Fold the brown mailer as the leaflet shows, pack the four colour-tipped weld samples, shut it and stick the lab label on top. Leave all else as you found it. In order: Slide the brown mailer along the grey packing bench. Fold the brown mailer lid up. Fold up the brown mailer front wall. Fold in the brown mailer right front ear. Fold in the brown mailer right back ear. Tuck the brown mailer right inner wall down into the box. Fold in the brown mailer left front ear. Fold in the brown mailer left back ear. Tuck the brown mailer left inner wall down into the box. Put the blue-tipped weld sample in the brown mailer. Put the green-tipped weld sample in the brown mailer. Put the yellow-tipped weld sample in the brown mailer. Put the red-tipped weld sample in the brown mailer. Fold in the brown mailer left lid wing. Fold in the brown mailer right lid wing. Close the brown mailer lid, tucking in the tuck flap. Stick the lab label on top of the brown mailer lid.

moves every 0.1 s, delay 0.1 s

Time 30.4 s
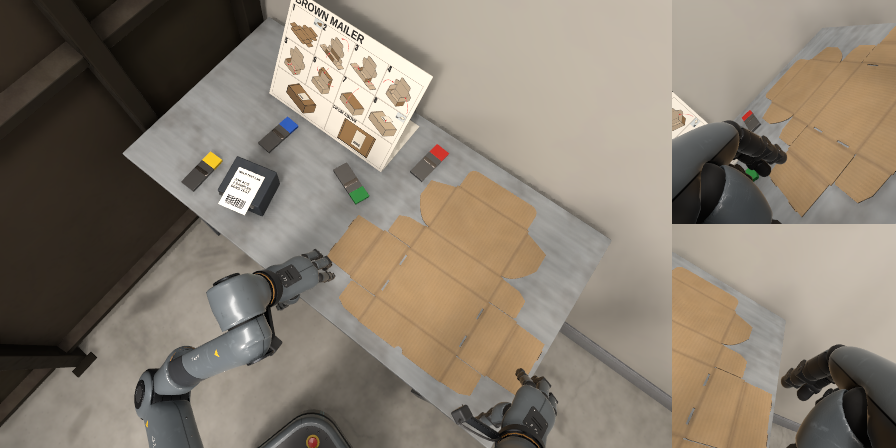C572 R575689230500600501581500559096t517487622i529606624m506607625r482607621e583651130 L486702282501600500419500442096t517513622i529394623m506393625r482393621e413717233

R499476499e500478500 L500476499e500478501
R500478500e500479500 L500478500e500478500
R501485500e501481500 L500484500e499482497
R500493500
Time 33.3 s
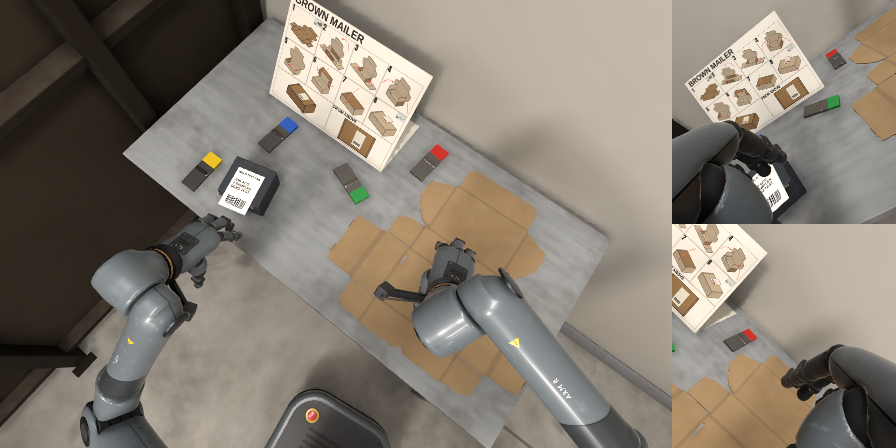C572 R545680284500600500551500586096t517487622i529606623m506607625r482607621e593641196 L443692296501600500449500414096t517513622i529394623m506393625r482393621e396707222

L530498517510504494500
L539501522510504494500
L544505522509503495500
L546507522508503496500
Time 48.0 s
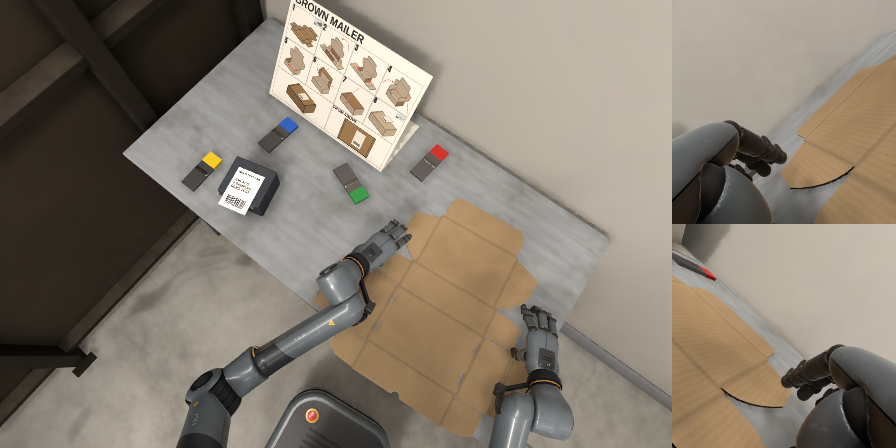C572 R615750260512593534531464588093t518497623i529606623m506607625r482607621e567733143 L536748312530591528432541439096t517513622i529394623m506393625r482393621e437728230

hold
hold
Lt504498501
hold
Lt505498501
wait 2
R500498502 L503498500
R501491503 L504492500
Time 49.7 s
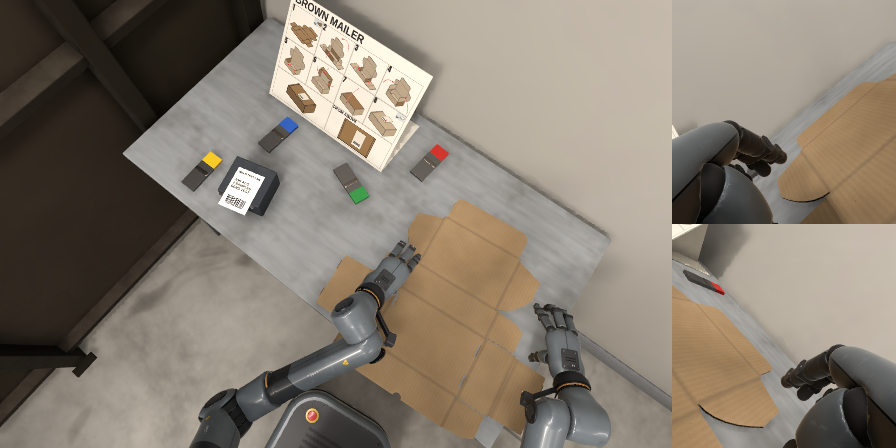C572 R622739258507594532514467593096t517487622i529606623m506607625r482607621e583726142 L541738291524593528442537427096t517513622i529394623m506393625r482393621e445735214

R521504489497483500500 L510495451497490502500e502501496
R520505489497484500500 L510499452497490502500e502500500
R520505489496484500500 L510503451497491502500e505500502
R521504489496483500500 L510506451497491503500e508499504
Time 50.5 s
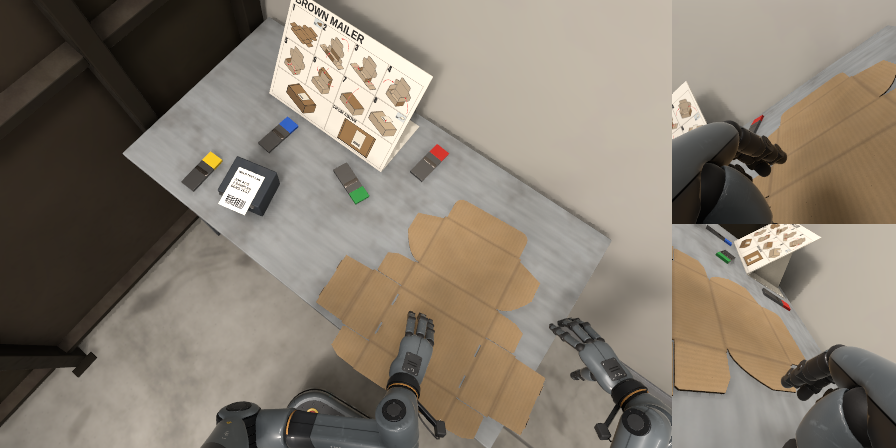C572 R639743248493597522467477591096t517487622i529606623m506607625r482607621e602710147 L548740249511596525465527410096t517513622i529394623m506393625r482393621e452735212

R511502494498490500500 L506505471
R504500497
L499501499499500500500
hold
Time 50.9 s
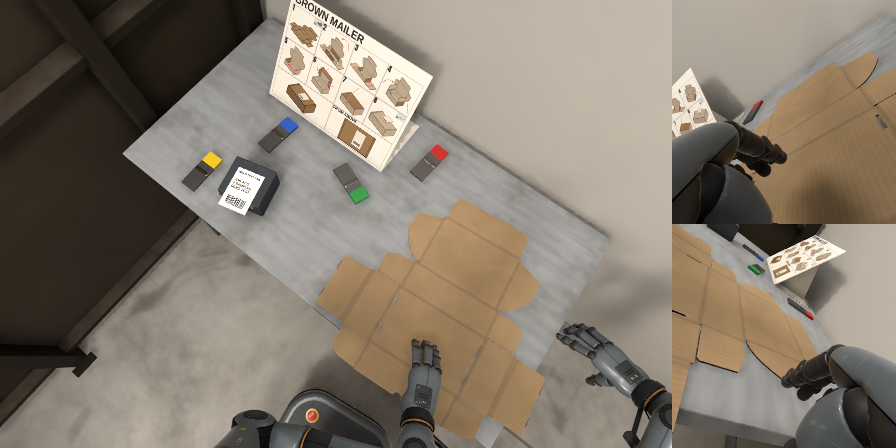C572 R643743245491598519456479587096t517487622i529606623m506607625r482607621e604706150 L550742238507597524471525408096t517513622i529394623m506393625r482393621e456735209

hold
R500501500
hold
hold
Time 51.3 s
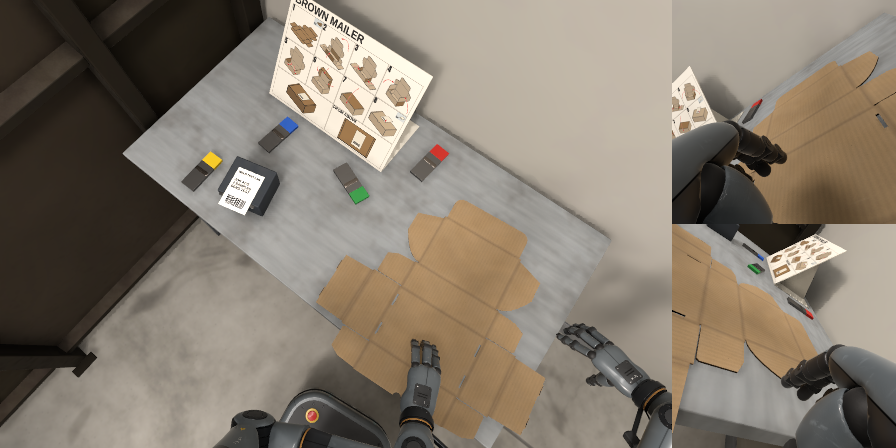C572 R643743245491598519456479587096t517487622i529606623m506607625r482607621e604707150 L550742238508597523471524407096t517513622i529394623m506393625r482393621e456735209

hold
R500501500
Rt511508503i501506498m500502500
R500500500t544533499i502515493m500513497r499506498
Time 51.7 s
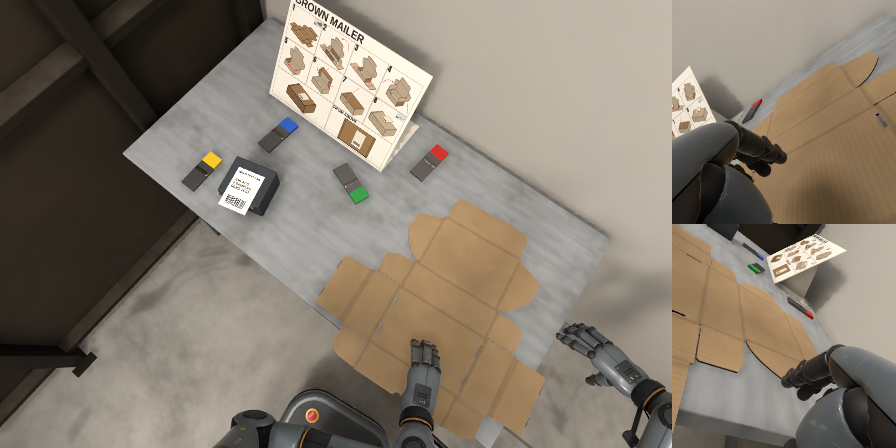C572 R643744245491598519456479587096t518487622i529606623m506607625r482607621e603707150 L550742238508597523471524407096t517513622i529394623m506393625r482393621e456735209

Rt559564483i503529481m500525494r498517493
Rt543585463i503529478m500534485r497530483
Rt498585454i503523479m500526484 L500500500
Ri501511488m500513490r499514489
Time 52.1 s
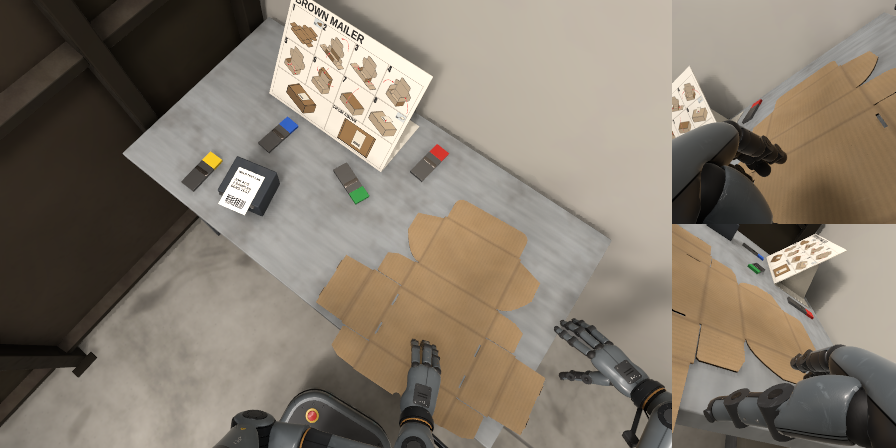C572 R643743245491598519456479587057t583563597i532634606m506639614r480631609e604707150 L550742238508597523471524407096t517513622i529394623m506393625r482393621e456735209

Rm500509491r499507493
Rt489507497i500503496r499506493
Rm500505495
hold
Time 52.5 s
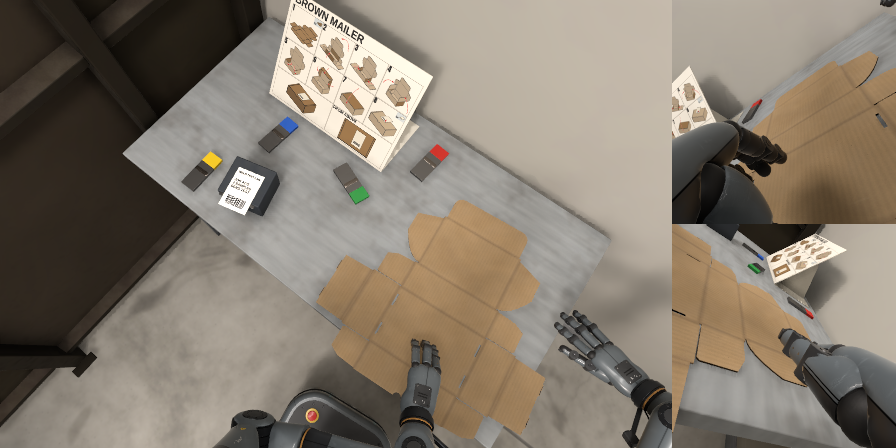C572 R643743245491598519456479587026t559602574i533640600m506651603r478643599e604707150 L550742238508597523471524407096t517513622i529394623m506393625r482393621e456735209

Rr500501499
hold
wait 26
R500509499 L500507497502500500500
R501518498 L500513495504501499500
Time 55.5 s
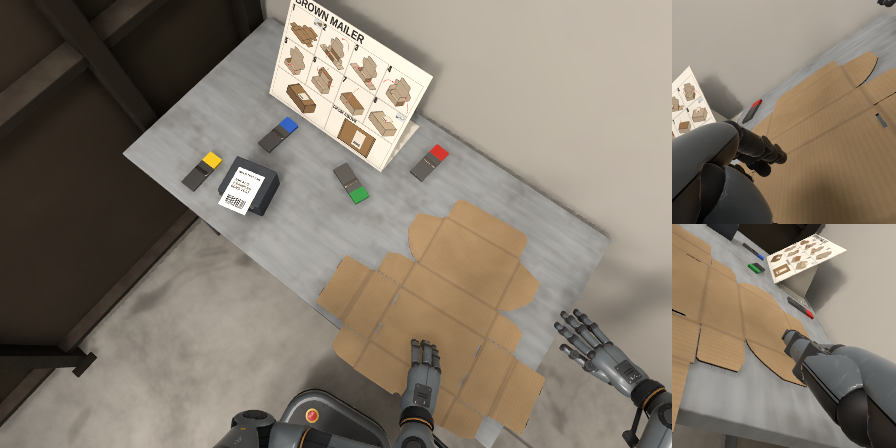C572 R643745245491598519456479587027t558603574i533640600m506653601r478644597e603707150 L550743238508597524471525408096t517513622i529394623m506393625r482393621e455735209

R501522498500501500500 L499514495505501498500
R501521498 L499511495505501498500
R500521498 L500509496506500498500
R500520500 L500508498506500498500
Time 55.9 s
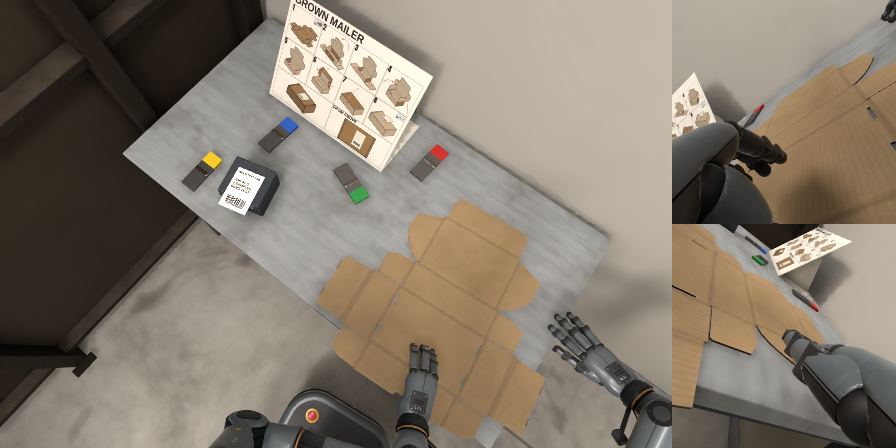C572 R643754244491598519457479588027t558603574i533640600m506653601r478644597e602709151 L550748236511594532471533410096t517513622i529394623m506393625r482393621e452736209

R498519504 L499507498506500498500
R496517506 L499508498505500499500
R497511505 L499507499504500499500
hold
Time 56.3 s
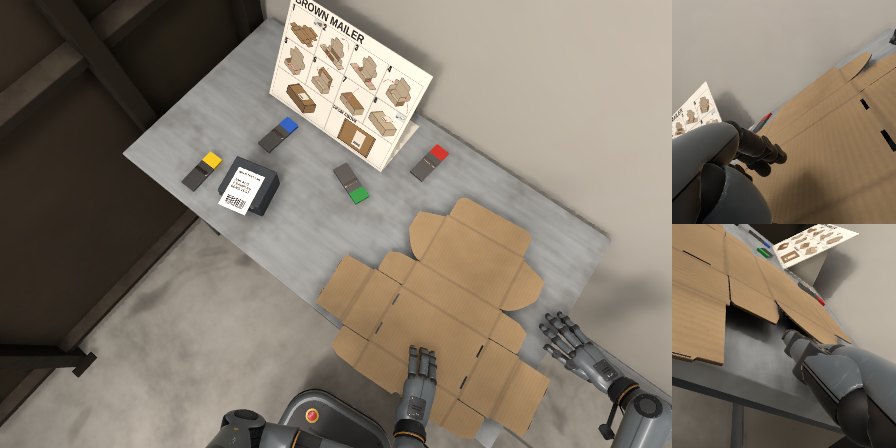C572 R642761246491598519457479588027t558603574i533640600m506653601r478644597e600710153 L550749236513592538472540413096t517512622i529394623m506393625r482393621e450736209

L500504501t500501500
hold
hold
hold
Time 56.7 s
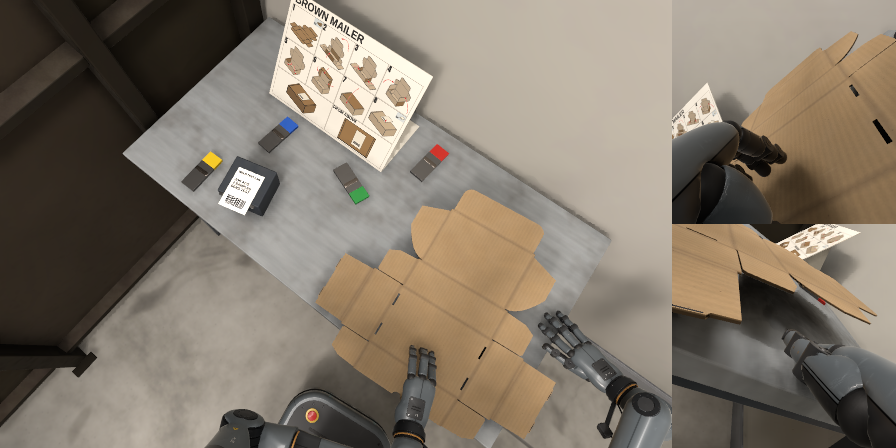C572 R642761246491598519457479588027t558603574i533640600m506653601r478644597e600710153 L550750236513591538472540413096t517512622i529394623m506393625r482393621e450736210

hold
R500499501 Lt500501499
hold
hold
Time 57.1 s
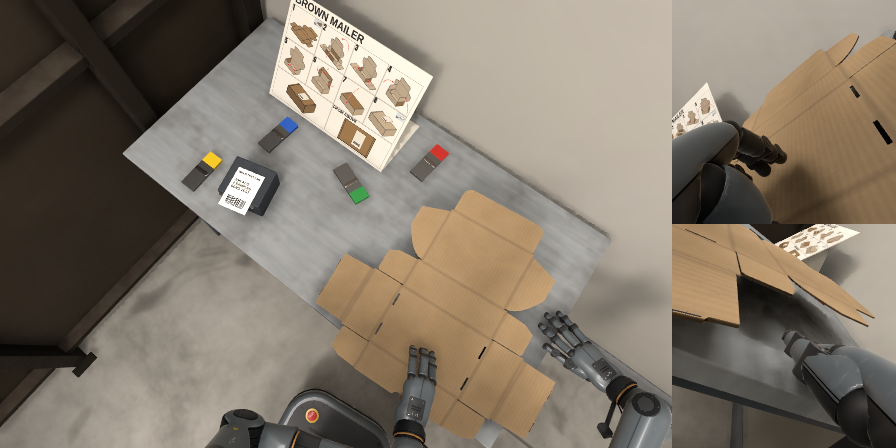C572 R642761246491598519457479588027t558603574i533640600m506653601r478644597e600710153 L550750236513592538472540413096t517513621i529394623m506393625r482393621e450736209

hold
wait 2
Lt501498501
Lt501497501
Lt501496501
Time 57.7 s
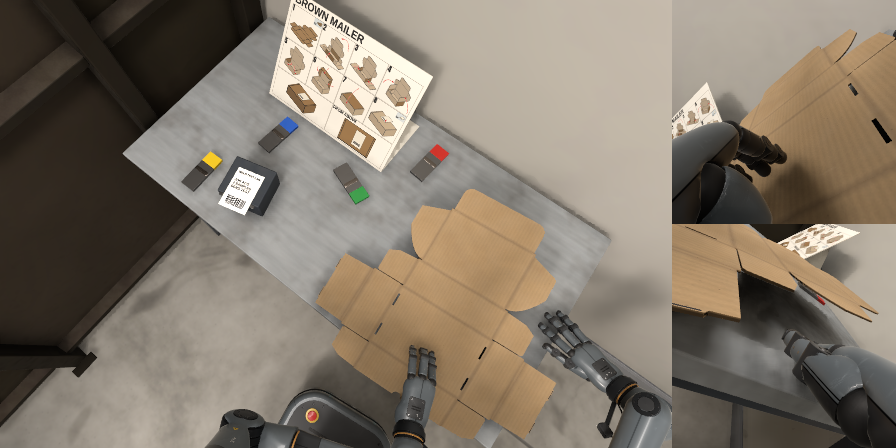C572 R642761246491598519457479588027t558603574i533640600m506653601r478644597e600710153 L550750236513592538472540413096t517513621i529394623m506393625r482393621e450736209

Lt501496501
Lt501495501
Lt502495501
hold
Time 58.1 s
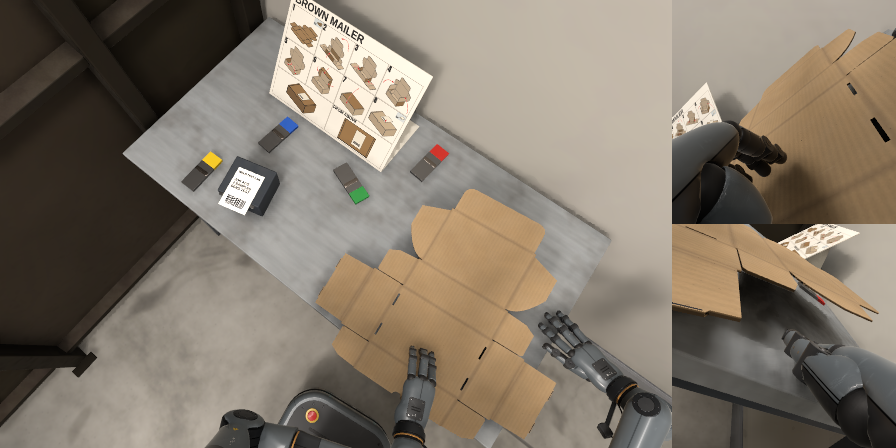C572 R642761246491598519457479588027t558603574i533640600m506653601r478644597e600710153 L550750235513592538472540413096t517511622i529394623m506393625r482393621e450736209

Lt501497500
hold
R497501506
R491501515
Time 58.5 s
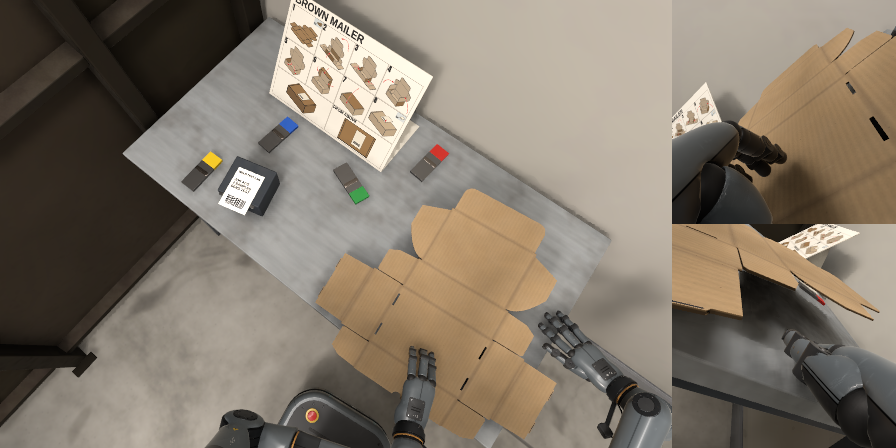C572 R642761247491598519457479588027t558603574i533640600m506653601r478644597e600710154 L550750235513592538471540413096t517511621i529394623m506393625r482393621e450736209

R485501523
R483502526 Lt502497501
R484501525
R485501524
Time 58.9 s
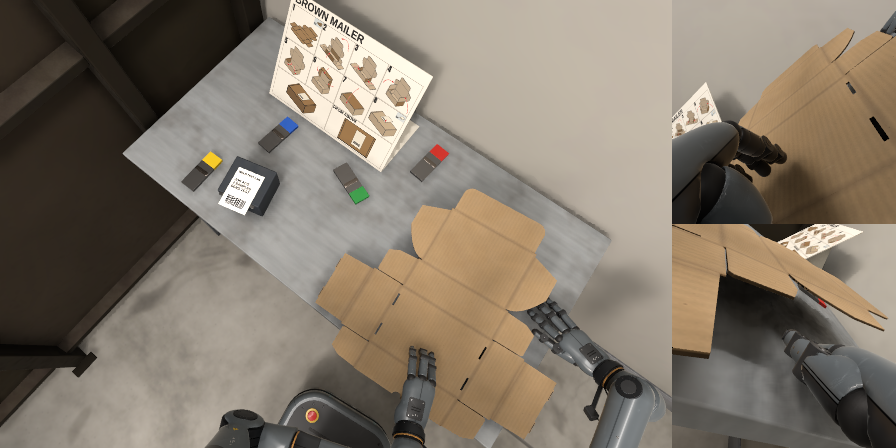C572 R635761257491598518457479588027t558603574i533640600m506653601r478644597e598710160 L550750235513592538471540413096t517512621i529394623m506393625r482393621e450736209

R485501523
R484501522
R482501521 L500501502
R480501519 L500498502502500500500
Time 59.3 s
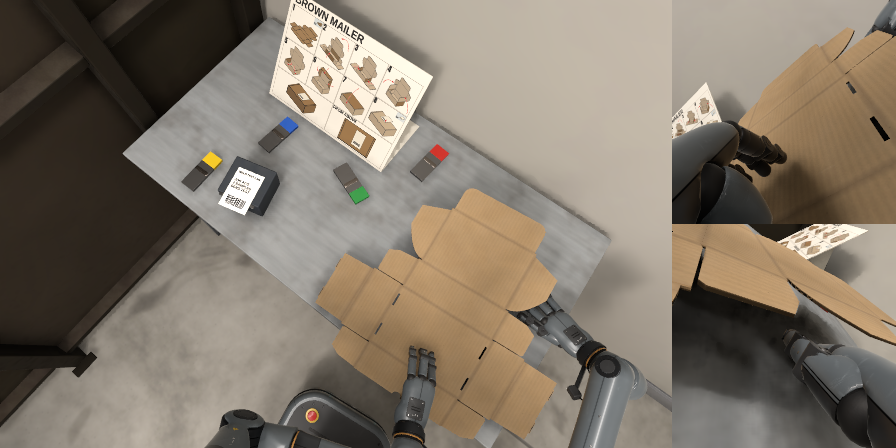C572 R628762267491598518457479588027t558603574i533640600m506653601r478644597e596710166 L550750235513592538471540413096t517512621i529394623m506393625r482393621e450736209

R483500514 L500495501503499500500
R492500507 L500493501503499499500
L500491500503500499500t500498500
L500489500t499502500
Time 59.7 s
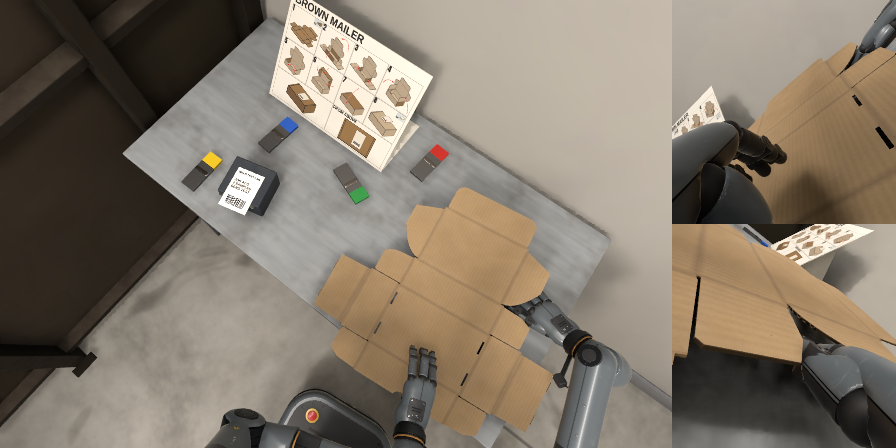C572 R624762271491598518457480588027t558603574i533640600m506653601r478644597e594711168 L550747236514590541472543414096t519509622i529394623m506393625r482393621e450736210

L500490500t499504500
Lt499504500
hold
hold
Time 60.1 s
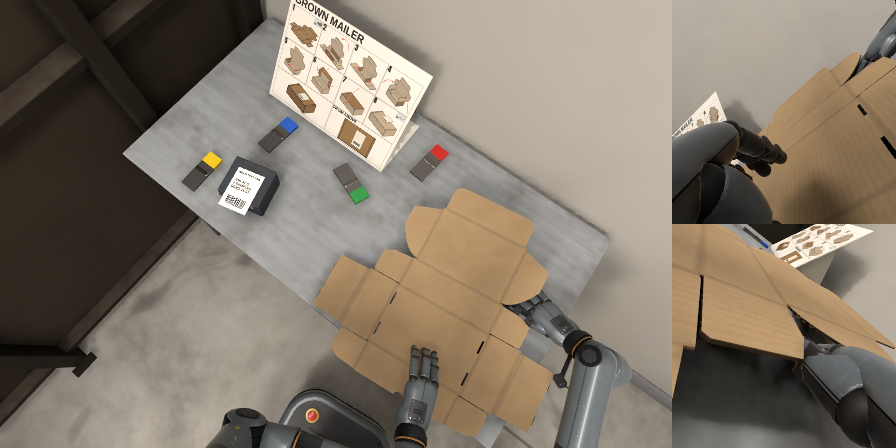C572 R624762271491598519457479588027t558603574i533640600m506653601r478644597e594711168 L550744236514590541472544414096t517513622i529394623m506393625r482393621e451736210

hold
Lt505497501i500498499
Lt532477502i501491496m500492499r500497499
Lt556448491i503475486m500480496r499488495
Lt552422470i504467476m500466486r498476488
Rm500501500 Lt517413455i503474478m500470484r497474484
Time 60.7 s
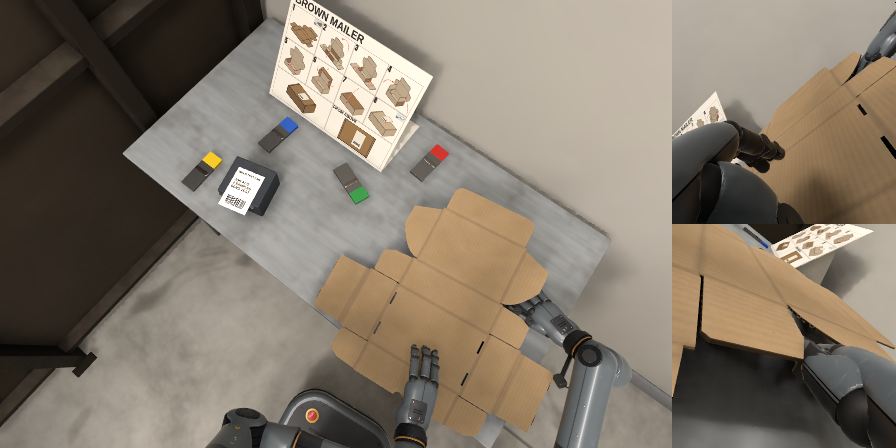C572 R624762271491598519457479588027t558603574i533640600m506653601r478644597e594711168 L550744236514590541472544414085t564479620i531377615m506378622r481385618e451736210

Lt484432461m500481487r498477483
Lt476464479m500490491r499487488
Rm500501499 Lt487488494m500493493r499493493
Rm500500499 Lt493496499i500499499m500495495
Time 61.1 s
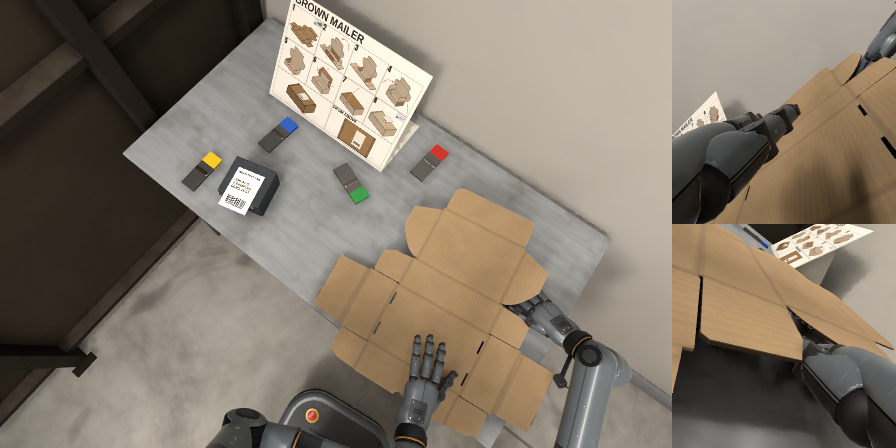C572 R624762271491598519457479588027t558603574i533640600m506654601r478644597e594711168 L550744236514590541472544414028t562399575i533358597m506351605r478358599e451736210

L504507498499504501500e498499505
Rm500501499 L510519495497511502500t499499499e495499509
Rm500500501 L515527494495515502500e492498510
Rm500499501 L516529493494517503500t500500499
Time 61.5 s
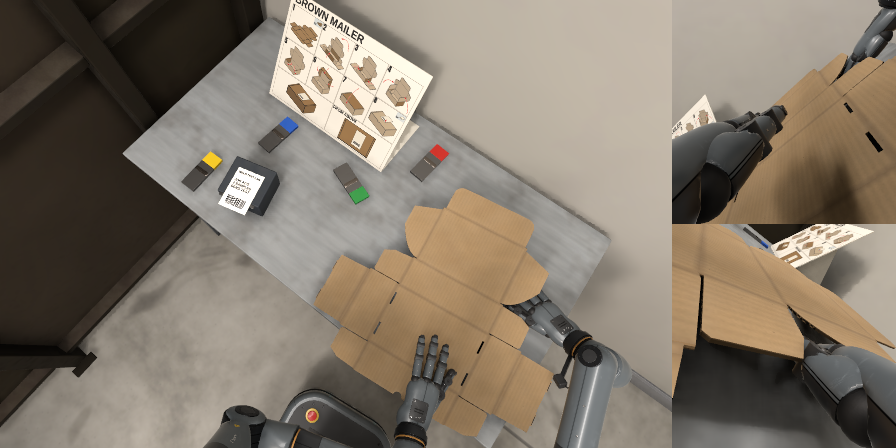C572 R624762271491598519457479588028t558603574i533640600m506655600r478644597e594711168 L553750234516591537462541417029t559397574i533357596m506347601r478355597e449735213

Rm500498502 L515527494494515502500t499500500
Rm500496504 L511524495495511501500t498500500
Rm500502497 L506519497497507501500
R499499500 L503515498
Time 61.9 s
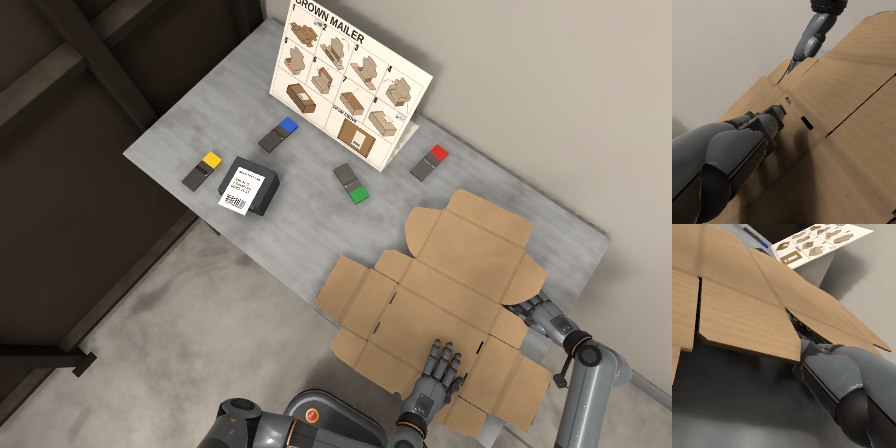C572 R624762271491598519457479588025t558603574i533640600m506648608r478644597e594711168 L558761231519594527446533423029t558397574i533357596m506347601r478356597e447734215

Rt499501500 L501513499
Ri500503495 L500514499t499499500
L499514500
Ri501504494 L499515500t500500501m500503504
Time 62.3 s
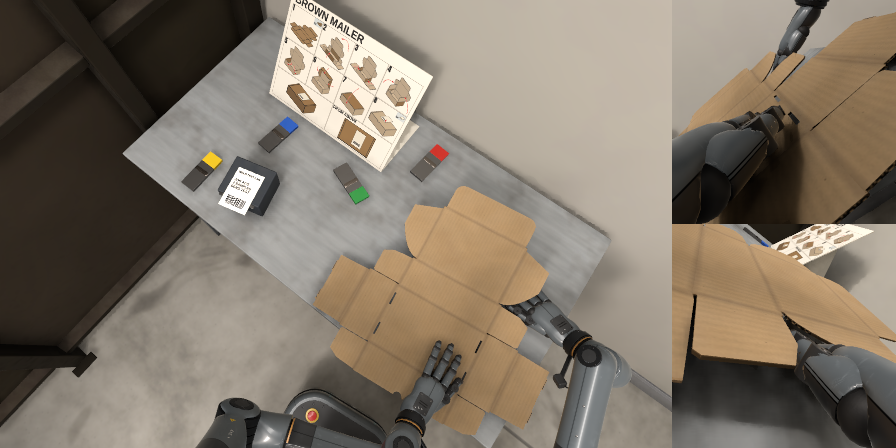C572 R623762270491598518457480588025t558603574i533640600m506650606r478644597e594711168 L559766231520594527445533423030t558397574i533356595m506345598r478355596e447734215

Rt501500500i501504494 L499513500t501500500i500502502m500504505
Ri501504493 Lr500502502
Rt501499500i501504493 Li499504505r500503503
Rt501499500i501504493 Lm500506507r500504504
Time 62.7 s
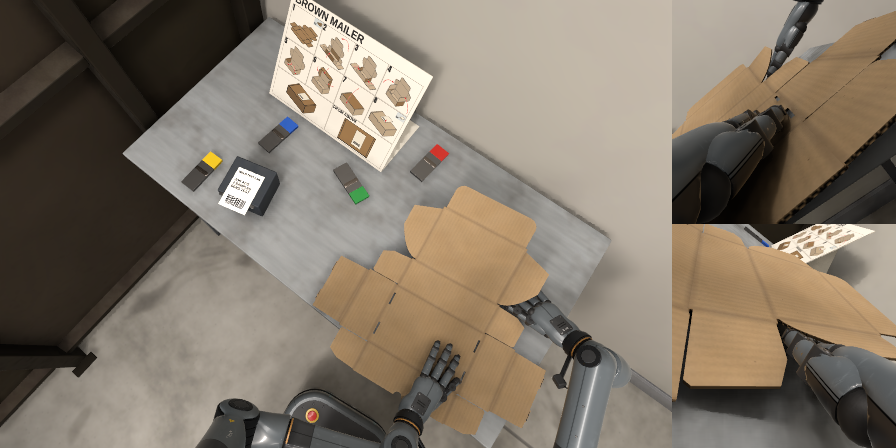C572 R623762270491598518457480588026t558603574i533641599m506650606r478644597e594711168 L559768231521594528445535424031t559397574i534355593m506343597r478353594e447734215

Rt499500500i500503493 Lm500506508
Ri501503492 L499505499i499505506m500507508
Ri500502494
Ri500502494 Li499506506r500503504
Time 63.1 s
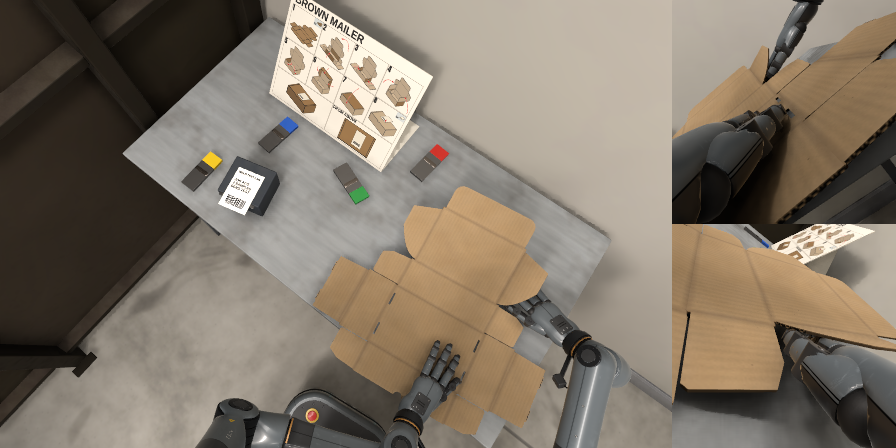C572 R623762271491598518457480588027t558603574i533643594m506650606r478644597e594711168 L559769231521594528445535424030t559397574i534356595m506345599r478355595e447734215

Ri500502496 Li499506506m500508508r500503504
Ri500502497 Lm500509509r500504504
Ri500502499 Li499505506m500509509r500504504
L499506499
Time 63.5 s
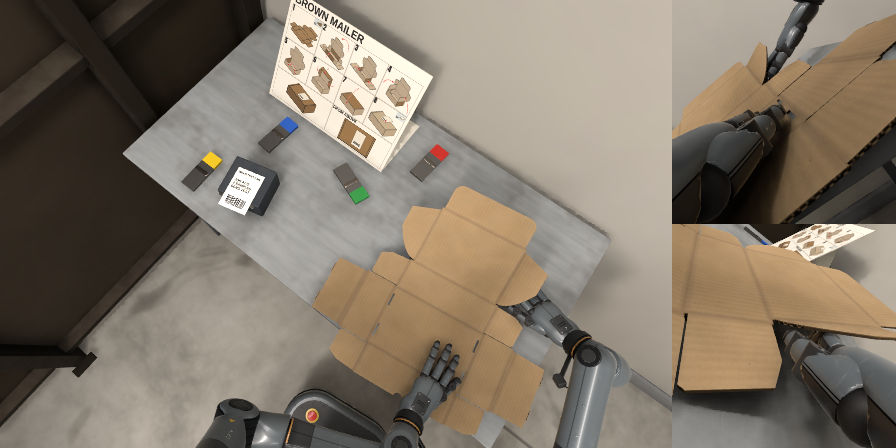C572 R623762270491598518457480588027t557603574i534644591m506650606r478644597e594711168 L559768231521594528446535424028t559397574i533357596m506347600r478356597e447734215

Ri500501500 Li499505506m500509509
Ri500501500 Li499504505
Ri500501501 L499506499m500509509r500502503
L499508499m500509509
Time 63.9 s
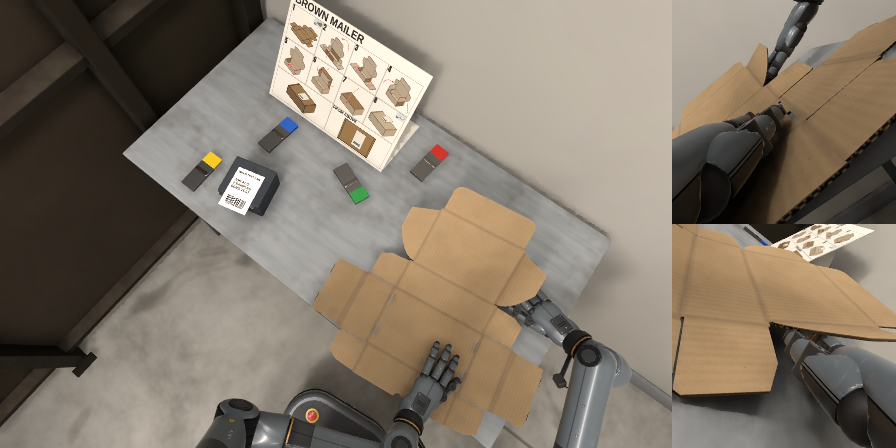C572 R623762271491598518457480588028t557603574i534645592m506650606r478644597e594711168 L559768231521594528446535424028t559397574i533358597m506348601r478357598e447734215

R500501500501500501500t501500500 L499510499i500503504
R499505504505499503500 L499511499i500503503e501499503
R498508509508499504500t500501500i500498503 L499511499497501503500
R496508512508499504500t502500499 L499511500i499504505m500509510
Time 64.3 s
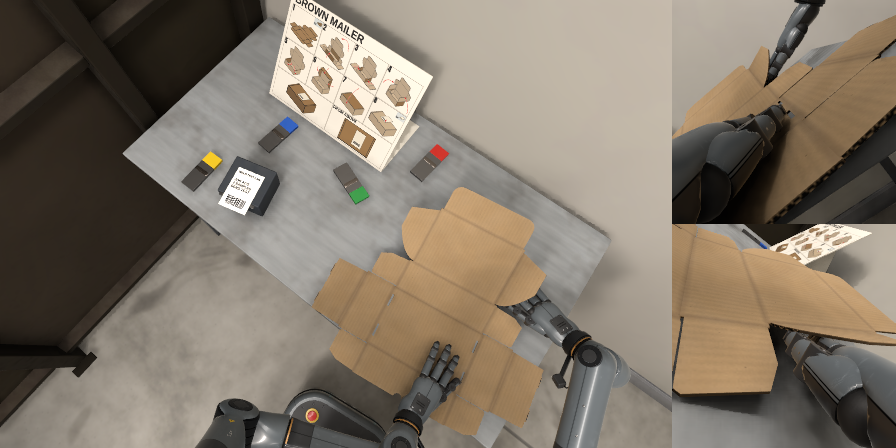C572 R623763272489597523457475587028t557604574i534645593m506650605r478644597e593711169 L559769231522593529446537424028t559397574i533357596m506347601r478356597e447734216

R493506515506499503500i500498503 Li499504504
R490503518504500502500i500499501 Li499504504
R488501520502501501500t499500500i500499501 Li499505505
R488498519501501501500t502499500 Li499504504
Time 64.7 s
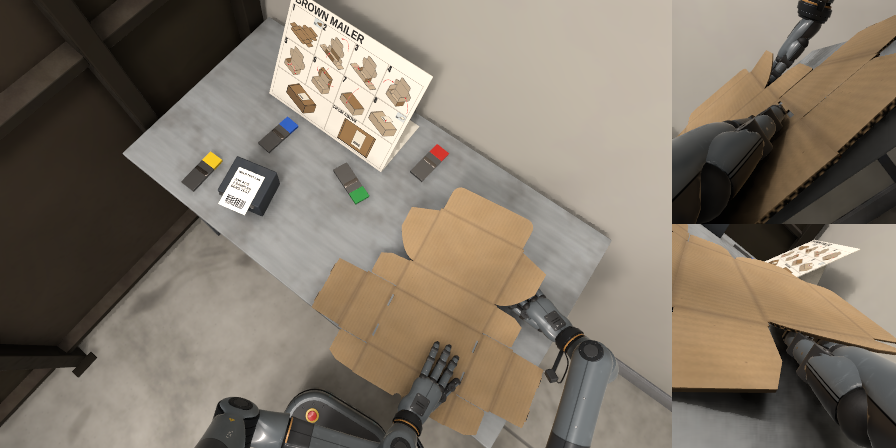C572 R620766278485594530458466584026t558604574i533643596m506650605r478644597e590709175 L559769231522593530446537424028t559397574i533357597m506347601r478356597e447734216

R490494515t501499500 Li499505505
R492485507t501500500 Li499504503
R494476499498500499500 Li500504503
R494472491496501498500 Li500503502
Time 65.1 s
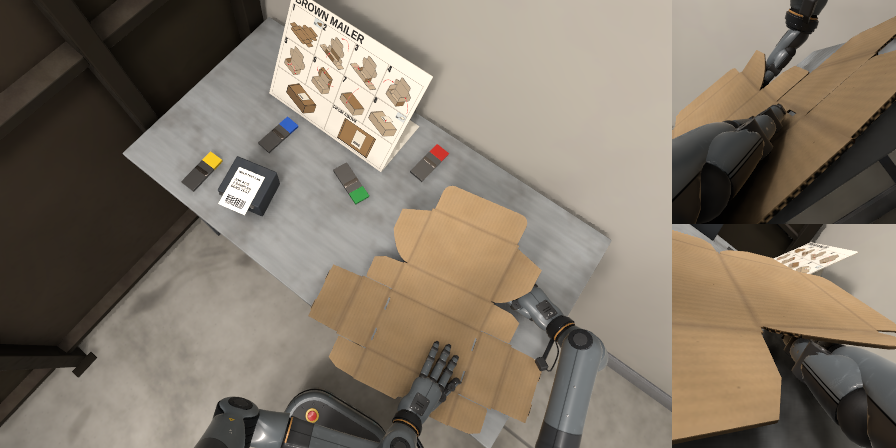C572 R616762283485594530458466584027t559603574i533643597m506650605r478644597e590710175 L559769232523593530447538424028t559397574i533358597m506347601r478356597e446734216

R494474489496501498500 Li500502501r500503502
R496485492 Li500502500
R499494498 Li500501499
Li500500498r500502503
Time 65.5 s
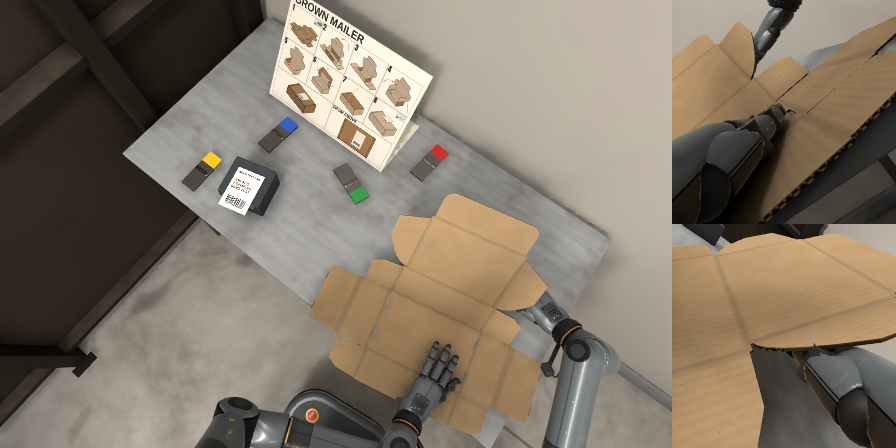C572 R614753279487595527458470586027t558603574i533643597m506650605r478644597e591713169 L559769232522593530446537424029t559397574i533356595m506346601r478356596e447734216

Li500502500r500502502
L500509500496501504500r500502503
L499511501499501505500m500511511r501504505
R500498500499498499500 L499512502502501506500i500502502
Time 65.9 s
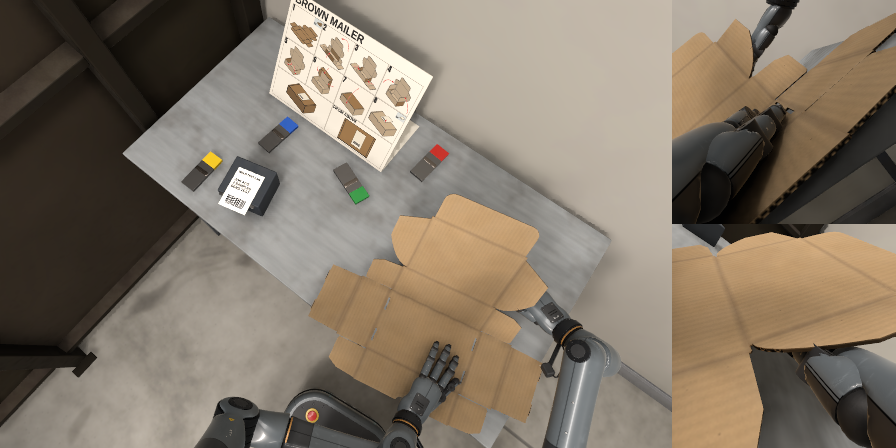C572 R614753279487595527458470586027t558603574i533643597m506650605r478644597e591712169 L559770232522593531446538425029t559397574i533357593m506346600r478355595e447734216

R494491499498491499500t501499500 L499513503502501506500i500502503m500512512
R489484498497485498500 L498513503500501506500t499500501i500502504
R487481494497482498500 L498513502m500511511
R486483489497482498500t501500500 Li500502504
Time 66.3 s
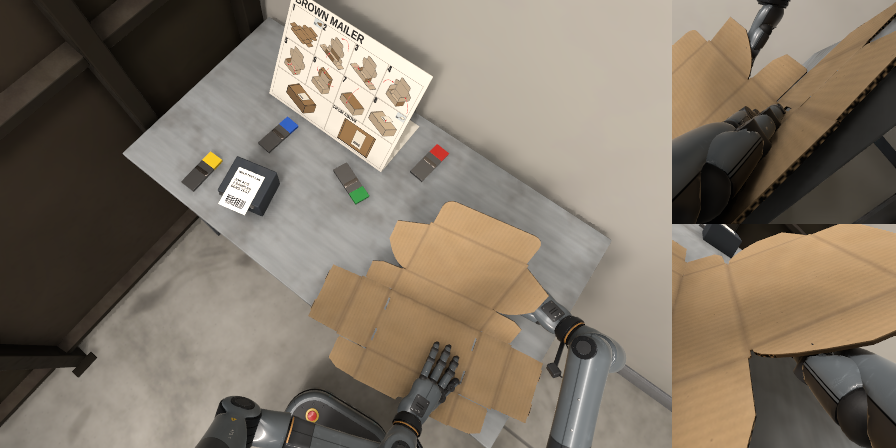C572 R611748278485596522445474579027t557603574i533643597m506650605r478644597e594708172 L559770232520591537445542428028t558396573i533357594m506347602r478357598e448734216

R486486484497483498500 Lt501501501i499503504
R486490480497483498500 Li499504505
R484495477498484499500t502499500 Li499503504r500501501
R484500473498487499500 Lt500501501m500510509
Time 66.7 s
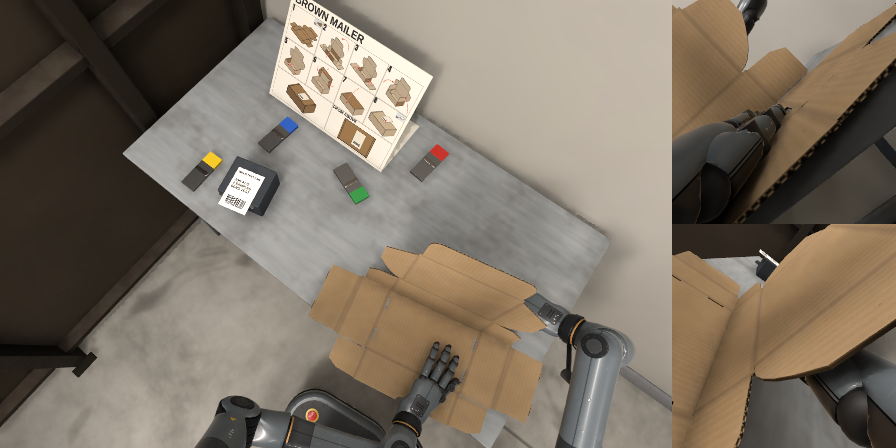C572 R604742270484598515425478563026t556604574i533643597m506650605r478644597e596707170 L559770233521591537446542428028t559397574i533357596m506348602r478357599e447734216

R485506471497490498500t504499500
R486510471497493497500 Lm500509509
R488514472497496497500t505498499 L498514501498500506500t499500501m500510510r501500500
R490516474497498496500
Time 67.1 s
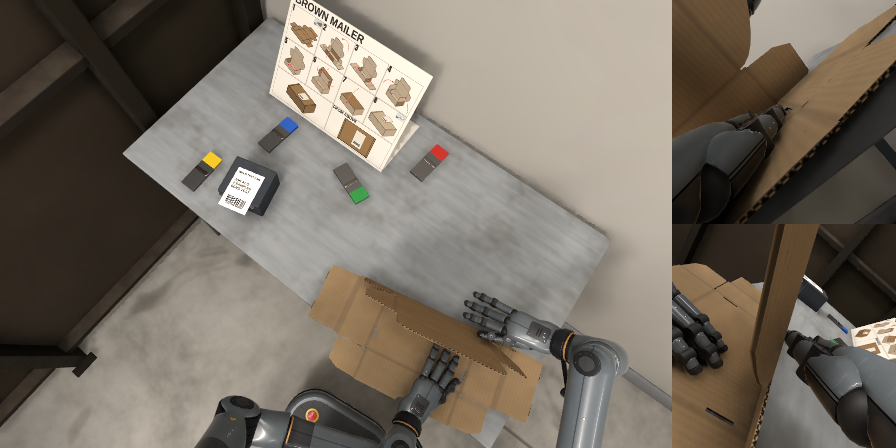C572 R597744258486599509417483553026t556604574i533643597m506650605r478644597e596713160 L559770233521591537445542428028t559397574i533357596m506348602r478357599e447734216

R492516478497499496500 Lm500508509r500499499
R494515483498499497500t503499500 Lm500508508
R497510491t503499500 Lr500499499
Rt505498500 Li499503504m500508508
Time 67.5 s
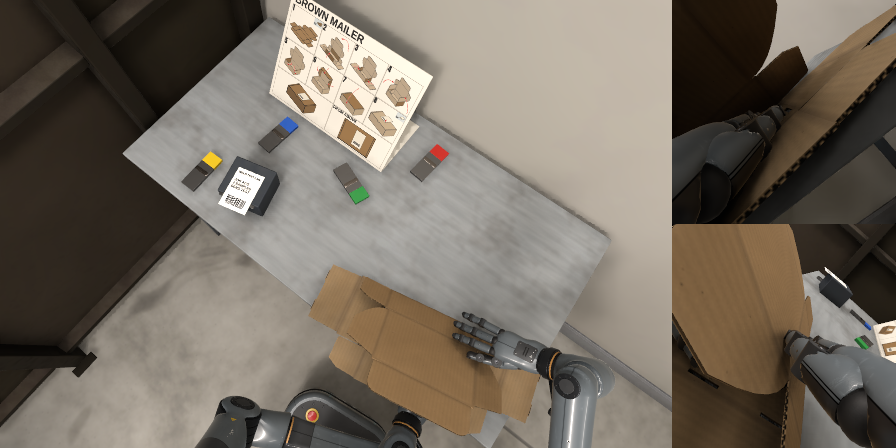C572 R594750249491599506416489553026t555604573i533643597m506650605r478644597e595716153 L559770232521590537446543428028t558397574i533357596m506348603r478356598e448734216

Rt506498500 Lm500508507
R500503502 L497514502m500507507
R501501504t507498500
R505492515502499501500 Lt500501500
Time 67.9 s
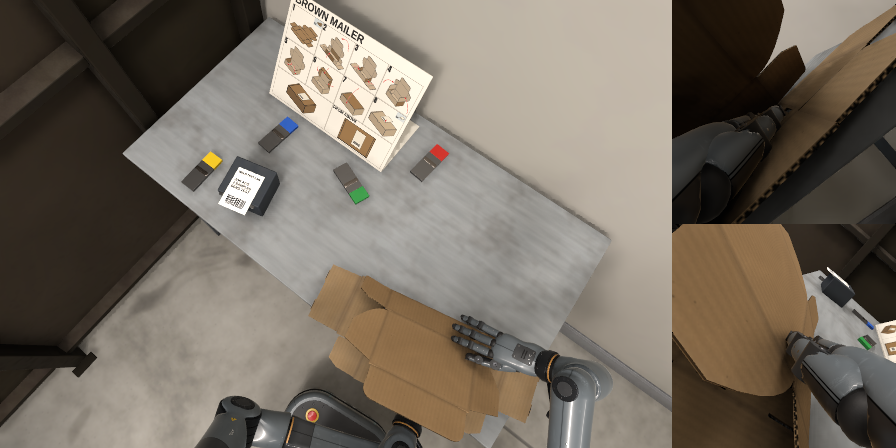C572 R593750249490599505416489553026t555604574i533643597m506650605r478644597e595715153 L559770232521590537446543428028t558397574i533357596m506348602r478356597e448734216

R510484526503499504500 Lt500501500m500507507
R514482533503502505500t504498500
R517485534503505504500t504498501 Lt500500501m500506507
R518491533503510503500 Lt500499500
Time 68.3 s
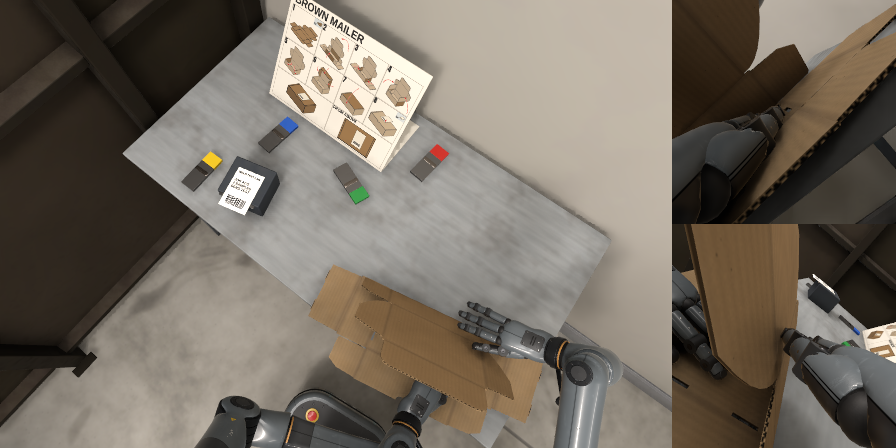C572 R597744259485598509418482554028t561602574i533643597m506650605r478644597e596710165 L559770232521590537445542428028t557397574i533357596m506348602r478356597e447734216

R520496531503514502500t503498500 Lm500506506
R519502528502515502500t499500500 Lt501500500m500506506
R518506525502515501500 L498513502t502501501i499504504m500506506
R518509520502513500500t499501500 Lm500507506
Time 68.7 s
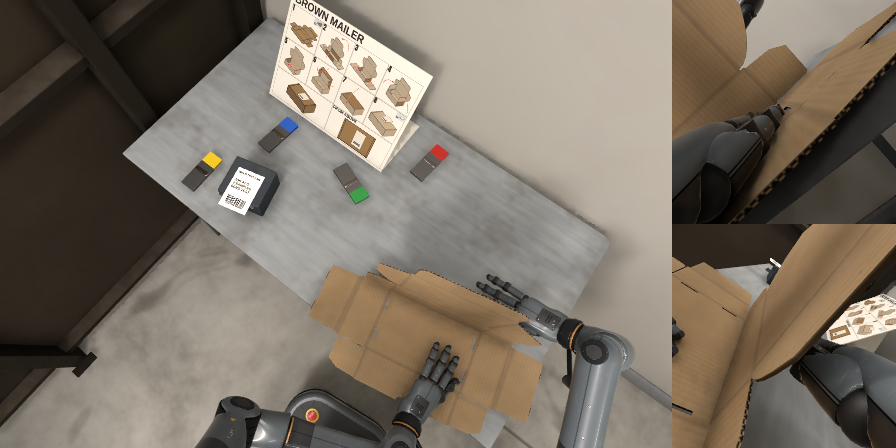C572 R605743272483597515431477568029t563601574i533643597m506650605r478644597e595707172 L559770232521590537446543428028t557396573i533356595m506347602r478356597e447734216

R520510513502511500500t497502500 Lt502502501
R526509503501507500500t496502500 Lm500506506
R533506495501504500500
R540503487t499500500 Lt500500501i499504505
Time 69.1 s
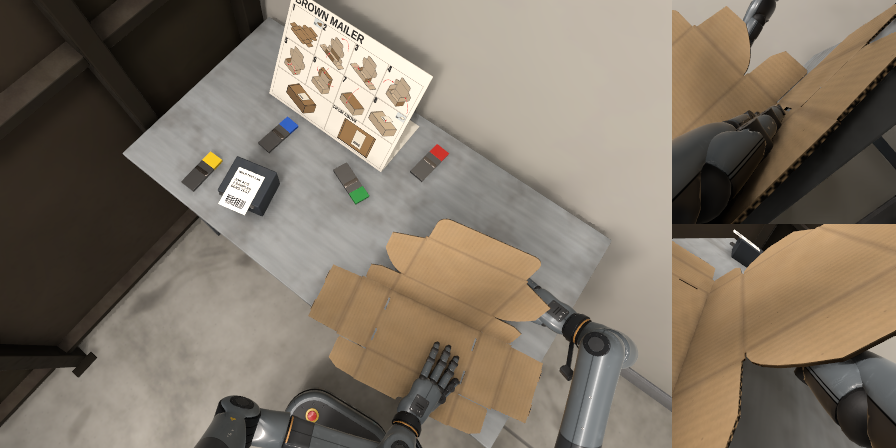C572 R614746275485597519440476577027t560603574i533643597m506650605r478644597e596705173 L559770232521591537445542428028t558397574i533357596m506348602r478356597e447734216

R544502482500501500500t499500500 Lt503501501
R547501480 Lt501500501m500507507
R543501482 Lt502501501i499505505
R526501489 Lt503502501
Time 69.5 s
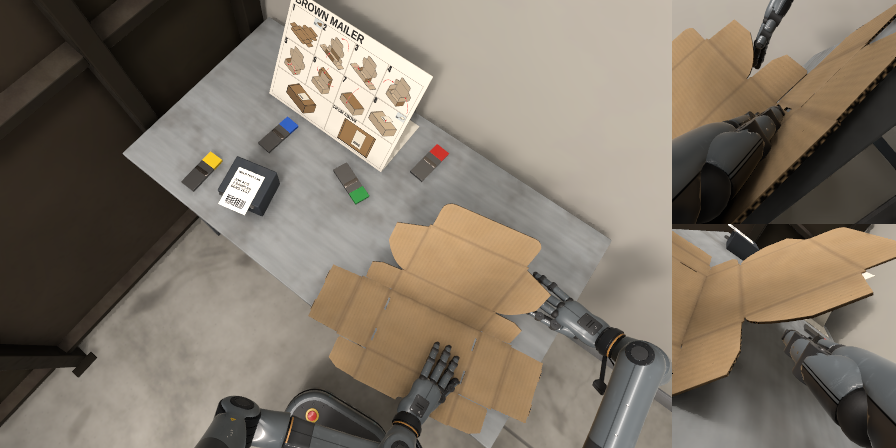C572 R633746267485597520441475577027t558603574i533643597m506650605r478644597e601697175 L559770232521590537446542428028t557396574i533357596m506348602r478356597e447734216

Lt499500501m500507507
R501501501 Lt500501500
R500501502 Lt502501500m500507507
Lt503502500i499505505
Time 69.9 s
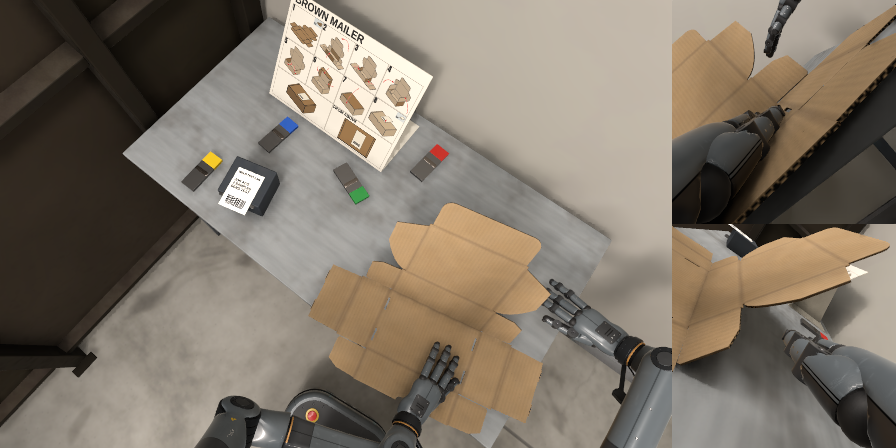C572 R637746265485597520441475577027t558603574i533643597m506650605r478644597e601696175 L559770232521590537445543428027t557396574i533357596m506348602r478356597e447734216

Lt502501500
R503503501 Li499505506
Lt502501501i499506506m500506507
hold
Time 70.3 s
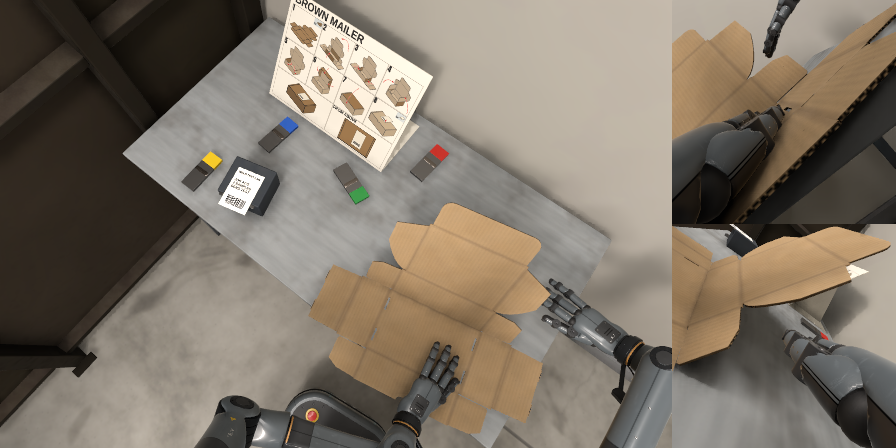C572 R637746265485597519441476577027t558603574i533643597m506650605r478644597e601695176 L559770232521590537445542428028t557397574i533357596m506348602r478356597e447734216

R501502501 Li499505506m500506507
Lm500505506
Lt503501500i499506507
R506500493499498499500 L499509502496499505500i499506506m500505505
